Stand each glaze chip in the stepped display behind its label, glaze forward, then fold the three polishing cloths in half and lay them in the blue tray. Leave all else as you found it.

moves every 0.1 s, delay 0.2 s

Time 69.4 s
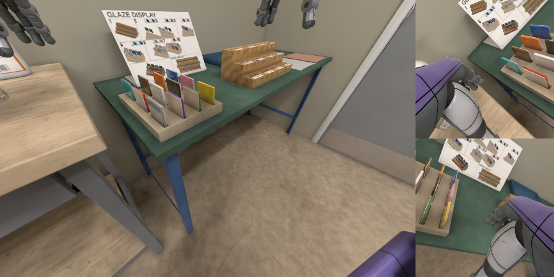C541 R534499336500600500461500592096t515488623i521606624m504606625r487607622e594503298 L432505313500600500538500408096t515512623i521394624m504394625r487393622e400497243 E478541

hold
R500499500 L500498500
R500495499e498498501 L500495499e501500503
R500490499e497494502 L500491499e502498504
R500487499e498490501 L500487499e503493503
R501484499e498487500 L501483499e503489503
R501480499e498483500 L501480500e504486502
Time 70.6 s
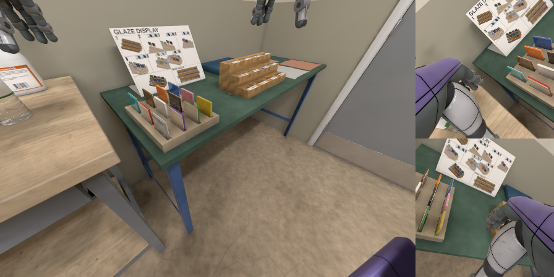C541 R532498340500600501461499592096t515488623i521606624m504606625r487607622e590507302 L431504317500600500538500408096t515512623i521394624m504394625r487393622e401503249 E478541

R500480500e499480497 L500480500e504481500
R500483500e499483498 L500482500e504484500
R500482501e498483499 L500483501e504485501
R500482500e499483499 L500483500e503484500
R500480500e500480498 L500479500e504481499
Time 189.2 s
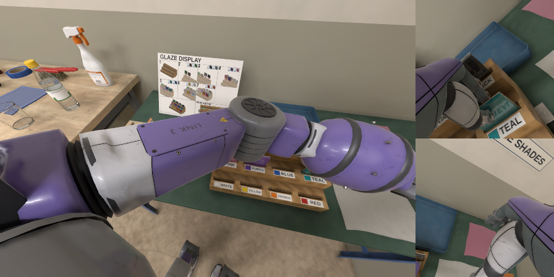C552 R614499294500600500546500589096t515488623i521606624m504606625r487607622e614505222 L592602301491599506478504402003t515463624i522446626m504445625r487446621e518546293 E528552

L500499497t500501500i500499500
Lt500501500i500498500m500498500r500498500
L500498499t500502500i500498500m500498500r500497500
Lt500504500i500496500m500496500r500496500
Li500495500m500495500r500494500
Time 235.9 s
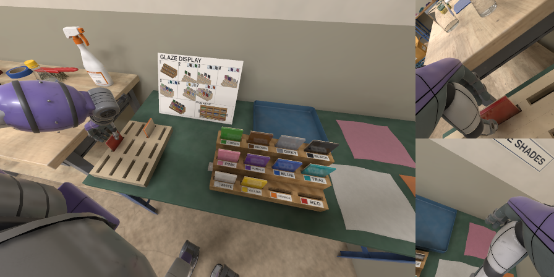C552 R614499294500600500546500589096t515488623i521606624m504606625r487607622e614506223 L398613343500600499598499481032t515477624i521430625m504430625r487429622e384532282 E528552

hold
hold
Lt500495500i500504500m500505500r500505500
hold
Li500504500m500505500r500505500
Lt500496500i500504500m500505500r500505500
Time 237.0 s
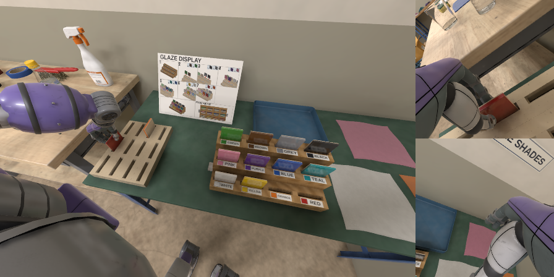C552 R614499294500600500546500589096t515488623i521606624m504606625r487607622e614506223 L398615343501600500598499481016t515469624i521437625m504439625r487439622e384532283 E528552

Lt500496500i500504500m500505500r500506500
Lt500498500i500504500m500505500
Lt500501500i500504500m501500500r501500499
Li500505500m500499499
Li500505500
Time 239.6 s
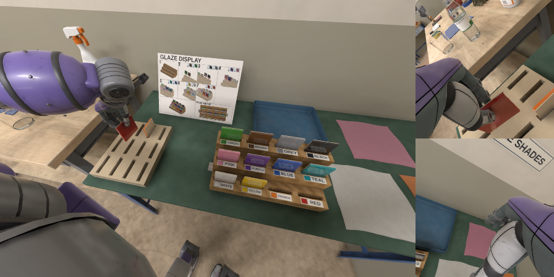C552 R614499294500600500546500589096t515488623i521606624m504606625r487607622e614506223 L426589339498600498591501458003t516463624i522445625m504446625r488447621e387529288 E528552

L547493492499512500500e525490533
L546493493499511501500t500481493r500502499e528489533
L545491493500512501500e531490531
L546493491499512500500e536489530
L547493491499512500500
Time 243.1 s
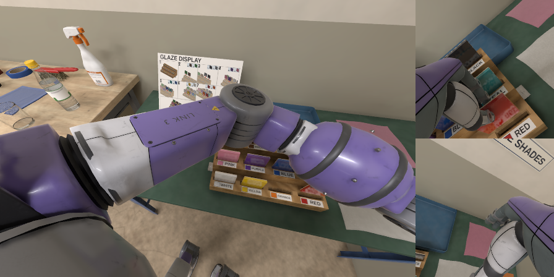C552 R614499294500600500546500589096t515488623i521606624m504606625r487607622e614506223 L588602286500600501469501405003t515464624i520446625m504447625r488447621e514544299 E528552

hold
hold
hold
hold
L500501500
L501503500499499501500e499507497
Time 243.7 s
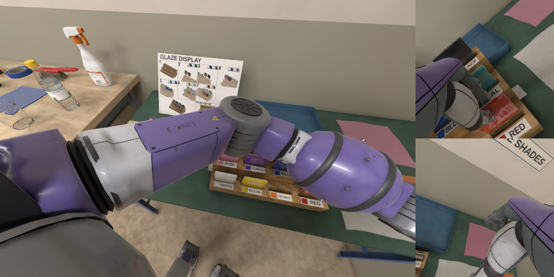C552 R614499294500600500546500589096t515488623i521606624m504606625r487607622e614505223 L589605286501600502469502405003t515464624i520446625m504447625r488448621e514549298 E528552

L501504500498498501500e499511496
L500503499498499500500e499509497
L500504500
L500505500
L500506500
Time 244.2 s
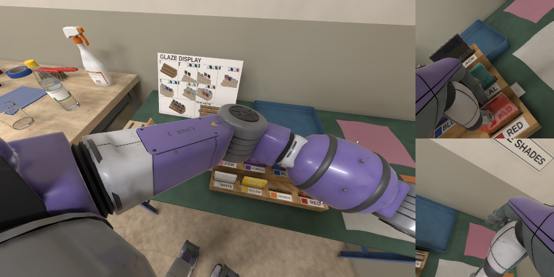C552 R614499294500600500546500589096t515488623i521606624m504606625r487607622e614506223 L589606286500600499471499404003t515464624i520446625m504447625r488448621e514552296 E528552

L500504500
L500505500t498481493r500502499
L500505500
L500505499
L500505500e499507497
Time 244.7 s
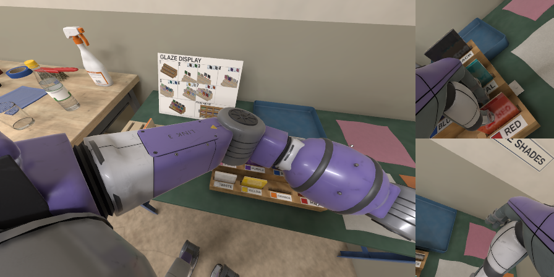C552 R614499294500600500546500589096t515488623i521606624m504606625r487607622e614505223 L589609286500600499470499404003t515464624i520446625m504447625r488448621e514554296 E528552

L500505500e498510496
L500505501e498509496
L500505500
L500504500
L500503500
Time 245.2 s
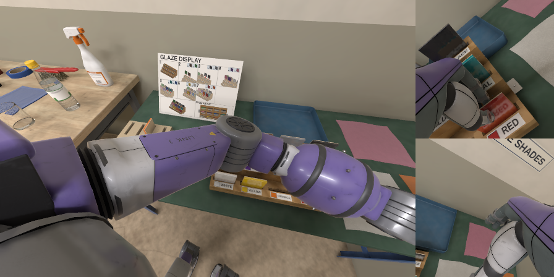C552 R614499294500600500546500589096t515488623i521606624m504606625r487607622e614506223 L589612286500600499471499404003t514464624i520446625m504447625r488448621e513558294 E528552

hold
L500500500
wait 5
L499500499t499483494i500511496r500501500
L499500497t499492497i500505498m500504498
L500499497t500501500i500499500m500499500r500499500
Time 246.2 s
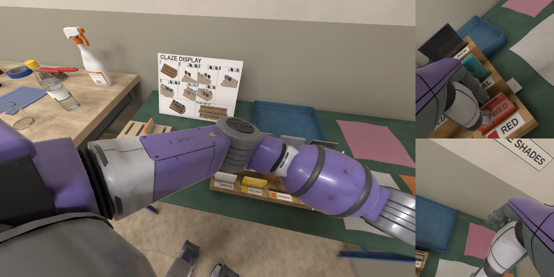C552 R614499294500600500546500589096t515488623i521606624m504606625r487607622e614506223 L589613286500600499471499404003t514464624i520446625m504447625r488448621e513558294 E528552

L500499497
Lt500501500i500498500m500498500r500498500
L500499499t500502500i500498500m500498500r500497500
Lt500504500i500496500m500496500r500496500
L500499500i500496500m500494500r500492500
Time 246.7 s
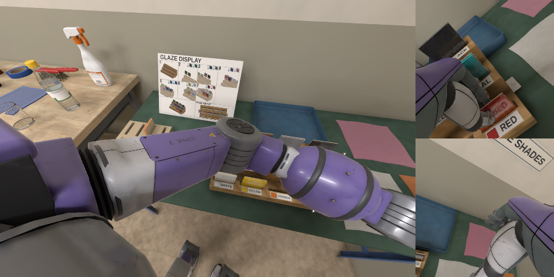C552 R614499294500600500546500589096t515488623i521606624m504606625r487607622e614506223 L589612285500600499471499404007t515466625i520444625m504445625r488447621e513558294 E528552

Lt500501500
Li501498500r500495501
L500499500
L500492500
L500484500
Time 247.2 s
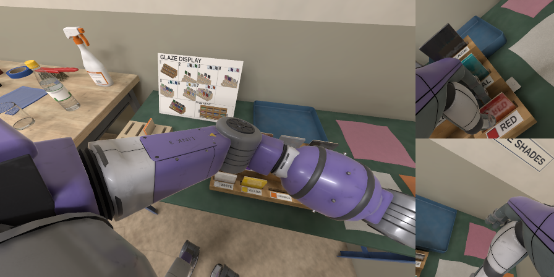C552 R614499294500600500546500589096t515488623i521606624m504606625r487607622e614506223 L589612285500600499470499404015t515469625i520439625m504439625r488438621e513558294 E528552

L499476501
L495470501
L481472505500502501500e489487521
L466477510500504501500t500502500i500497500m500497500r500498500e478483534
L459482512500505501500t500508500i500492500m500492500r500492500e471483536
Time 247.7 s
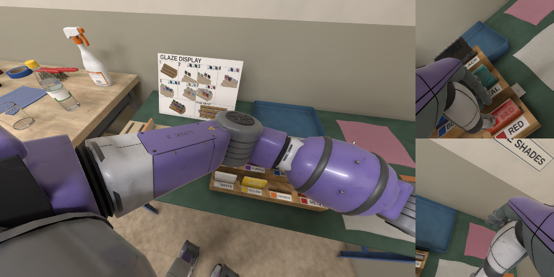C552 R614499294500600500546500589096t515488623i521606624m504606625r487607622e614506223 L588602285500600499470499404015t515469625i521438625m504438625r488437622e513555296 E528552

L457483512500506501500i500492500m500492500r500492500e469484533
L457483511500506501500e466487530
L457484512500506502500e464490527
L457484515500507502500e460491525
L457486518499508501500e455491524
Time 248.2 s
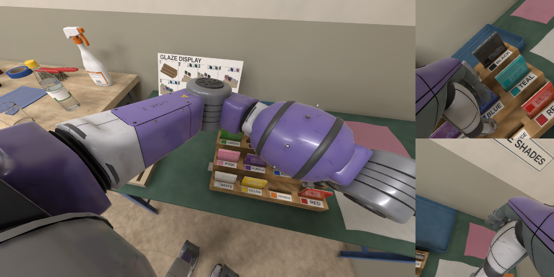C552 R614499294500600500546500589096t515488623i521606624m504606625r487607622e614506223 L567591291500600500461500408031t514476625i521430625m504431625r488430622e498546314 E528552

L459488522499509501500e449490522
L460491525500510501500e444490518
L462491526500511501500
L462492526499511501500
L462493526500511501500
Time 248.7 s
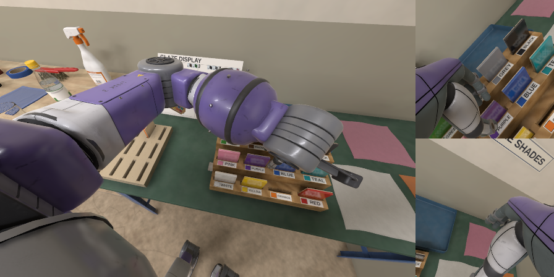C552 R614499294500600501546500589096t515488623i521606624m504606625r487607622e614506222 L544584301499600500447499415032t514477624i521430625m504430625r488429622e471541326 E528552

L461495526500512501500
L461498526500512501500e433490490
L459499527500513500500e433489482
L460499525500513500500e438491477
L460500525500512500500e443492473
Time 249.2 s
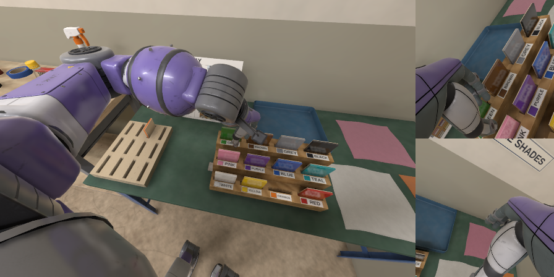C552 R614500294500600500546500589096t515488623i521606624m504606625r487607622e614506222 L522581316497600500429498430032t514477624i521430625m504430625r488429622e435537326 E528552

L460504524500512500500e450492470
L459507523500512500500
L459509522500512500500
L458510522500513500500
L459510521500513500500
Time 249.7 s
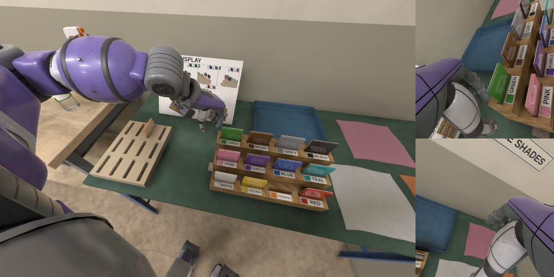C552 R614499294500600500546500589096t515488623i521606624m504606625r487607622e614506223 L500581329498600501414499448032t514477624i521430625m504430625r488429622e405532311 E528552

L458511521500513500500
L459512520500513500500
L459513519500513500500
L459513519500513500500
L459513519500513501500
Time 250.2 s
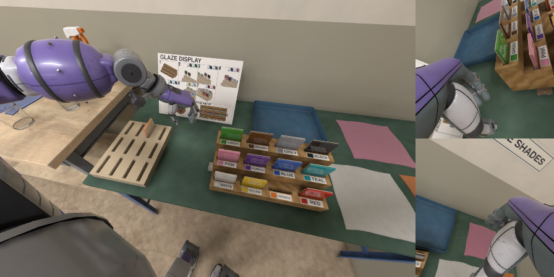C552 R614499294500600500546500589096t515488623i521606624m504606625r487607622e614506223 L477587341499600501404499470032t514477624i521430625m504430625r488429622e392529296 E528552

L458514519500513501500
L459514519500513500500
L460514518500513500500
L459514518500513500500
L460514518500513501500
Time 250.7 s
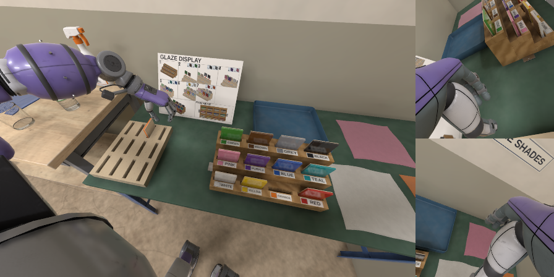C552 R614499294500600500546500589096t515488623i521606624m504606625r487607622e614506223 L454595351500600501400500494032t514477624i521430625m504430625r488429622e390529294 E528552

L462515518500512501500
L471519514500509501500
L480525509500506501500e512508513
L491525504500503501500e510506511
L497523502
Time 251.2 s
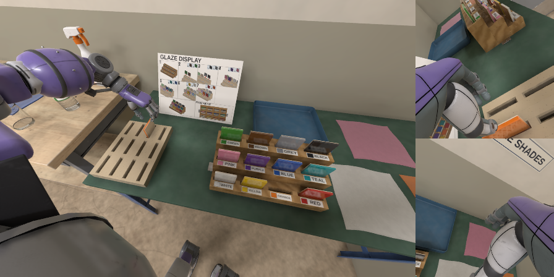C552 R614499294500600500546500589096t515488623i521606624m504606625r487607622e614506223 L434603360500600500401500516032t514477624i521430625m504430625r488429622e395533300 E528552

L499518500
L500513500
L500507500
hold
L500500500
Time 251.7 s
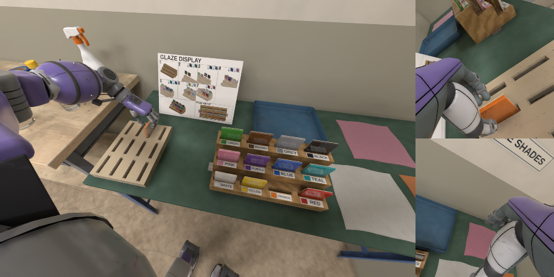C552 R614499294500600500546500589096t515488623i521606624m504606625r487607622e614506223 L431615362500600500402500519032t514477624i521430625m504430625r488429622e399537304 E528552

hold
Lt501496500i500502500m500503500r500503500
Lt501494500i500504500m500505500r500505500
Li500504500r500505500
Lt500495500i500505500m500505500r500505500
Lt500496500i500505500m500505500r500505500
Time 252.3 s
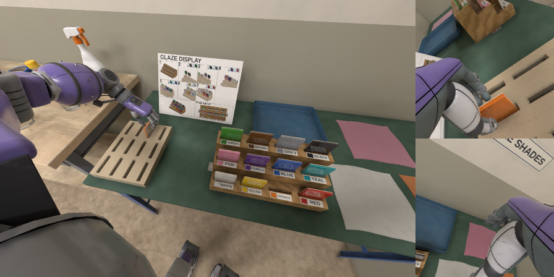C552 R614499294500600500546500589096t515488623i521606624m504606625r487607622e614506223 L431615362500600500402500519027t515474625i521432625m504432625r488432622e399537304 E528552

Lt500496500i500505500m500505500r500506500
Lt500496500i500505500m500505500r500506500
Lt500495500i500505500m500505500r500506500
Lt500495500i500505500m500505500r500506500
Lt500495500i500505500m500505500r500506500
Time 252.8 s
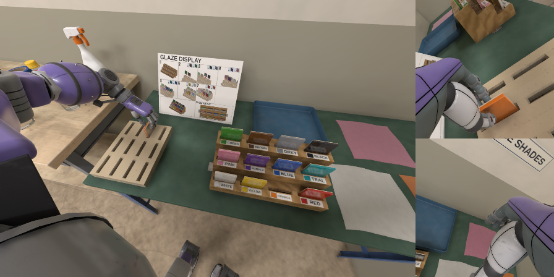C552 R614499294500600500546500589096t515488623i521606624m504606625r487607622e614506223 L431615362500600500402500519012t515467625i521439625m504440625r488440622e399537304 E528552

Lt499500500i500505500m500501500r500501500
Li500506500r500500499
Lt500492498i500502499m501502499r500503499
Lt501483494i499506497m501505498r500503499
Lt502475491i499509495m501507497
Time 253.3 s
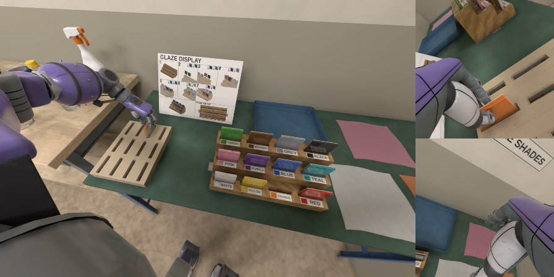C552 R614499294500600500546500589096t515488623i521606624m504606625r487607622e614506223 L431615362500600500402500519006t515466625i521445626m503444626r487445622e399537304 E528552

Lt503476490i499511495r501504498
Lt503477491m500507497
hold
Li499512495
hold
hold
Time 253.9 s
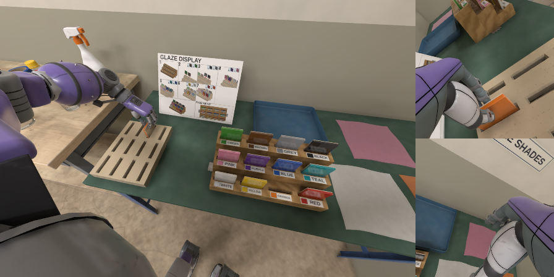C552 R614499294500600500546500589096t515488623i521606624m504606625r487607622e614506223 L431615362500600500402500519003t515463625i521445625m504445625r487445622e399537304 E528552

L500492500
L500483500
L500473500
L501466500
L503460499500499500500
L509459496500497500500
